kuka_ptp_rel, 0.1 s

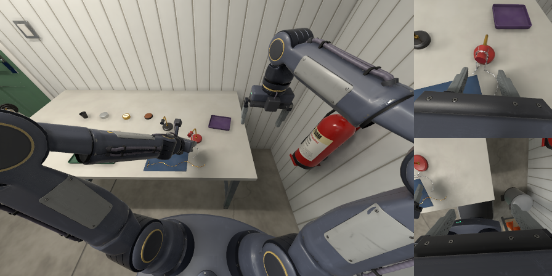R joints -18 17 13 76 -21 98 29, 425 -133 272, 0 0 -100, 0 -100 0, 110. L joints -7 11 4 133 -112 15 98, 459 150 76, 69 -15 -71, -22 -98 0, 57. Torso joints 389. Camera 49 9 600, 65 8 -76, 12 -99 0

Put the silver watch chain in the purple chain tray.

L: PTP_REL {A1 1.50, A2 2.30, A3 1.26, A4 -0.81, A5 -4.20, A6 0.93, A7 3.75}
L: GRIP(50.1)
